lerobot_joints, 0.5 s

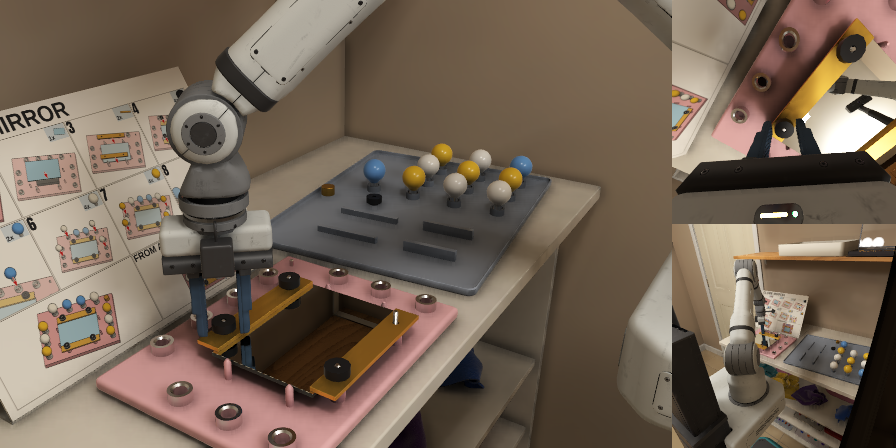R joints -38 46 88 0 46 84, 539 372 58, 0 0 -100, -72 -69 0, 34. Torso joints 510. Base. Camera 59 841 475, 52 -74 -41, -82 -58 0
{"j1.pos": -37.8, "j2.pos": 45.9, "j3.pos": 88.0, "j4.pos": 0.1, "j5.pos": 46.1, "j6.pos": 83.7, "grip.pos": 31, "t1.pos": 509.9, "forward.pos": 0.0, "left.pos": 0.0, "turn_left.pos": 0.0}

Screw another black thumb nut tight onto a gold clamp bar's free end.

{"j1.pos": -37.8, "j2.pos": 45.9, "j3.pos": 87.9, "j4.pos": 0.0, "j5.pos": 46.1, "j6.pos": 18.6, "grip.pos": 31, "t1.pos": 509.9, "forward.pos": 0.0, "left.pos": 0.1, "turn_left.pos": 0.0}
